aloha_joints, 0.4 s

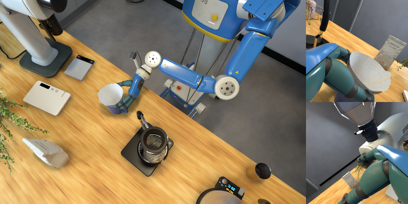R joints 74 85 -6 127 -100 90 -50, 459 -200 568, 62 69 -37, 73 -68 -5, 96, tips 15 -12 123, 21 106 124, 4 106 125. L joints 50 20 -58 95 -15 -79 151, 676 -55 114, 73 -55 -41, -60 -80 1, 78, tips 15 0 125, 21 -96 126, 4 -91 125. Torso joints 666. Base. Camera 838 318 872, -30 -28 -91, -67 74 -1
[0.875, 0.343, -1.004, 1.655, -0.254, -1.375, 2.628, 0.81, 0.015, 0.000, 0.125, 0.021, -0.096, 0.126, 0.004, -0.091, 0.125, 1.288, 1.490, -0.098, 2.216, -1.748, 1.576, -0.881, 1.00, 0.015, -0.012, 0.123, 0.021, 0.106, 0.124, 0.004, 0.106, 0.125, 0.666, 0.000, 0.000, 0.000]

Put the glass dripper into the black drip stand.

[0.957, 0.371, -0.939, 1.736, -0.151, -1.465, 2.549, 0.66, 0.015, -0.010, 0.126, 0.020, -0.087, 0.127, 0.004, -0.090, 0.125, 1.286, 1.491, -0.097, 2.218, -1.748, 1.576, -0.880, 1.00, 0.015, -0.012, 0.123, 0.021, 0.106, 0.124, 0.004, 0.106, 0.125, 0.666, 0.000, 0.000, 0.000]
